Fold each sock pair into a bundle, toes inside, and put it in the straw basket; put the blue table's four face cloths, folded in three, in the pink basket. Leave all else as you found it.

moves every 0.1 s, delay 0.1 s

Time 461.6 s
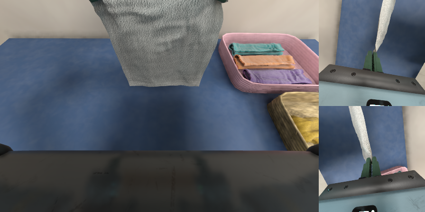C561 R531517319478593529503471596004e606507286 L475517319522593529503529404002e398504283 E500561

hold
hold
R500500500
hold
hold
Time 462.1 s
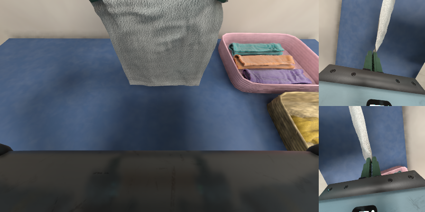C561 R531517319478593529503471596004e606507286 L475517319522593529503529404002e398504283 E500561

hold
hold
hold
hold
hold
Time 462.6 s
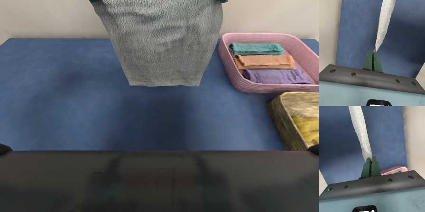C561 R531517319478593529503471596004e606507286 L475517319522593529503529404002e398504283 E500561

R500509500498500500500 L500509500498500500500
R500519501496500500500 L500519501496500500500
R501523504496500500500 L500523503496501500500
R501520506496500500500 L500520505496501500500
R500518508497500500500 L500519509497501500500
